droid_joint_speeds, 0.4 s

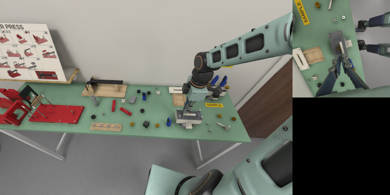R joints 36 17 51 125 -18 45 -76, 394 63 130, 0 1 -100, -97 -22 0, 7. Torso joints 372. Base. Camera -7 157 653, 61 18 -77, 29 -96 0

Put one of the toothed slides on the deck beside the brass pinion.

[-0.05, 0.05, -0.04, 0.02, -0.06, -0.05, 0.05, 1.00, 0.000, 0.000, 0.000, 0.000]
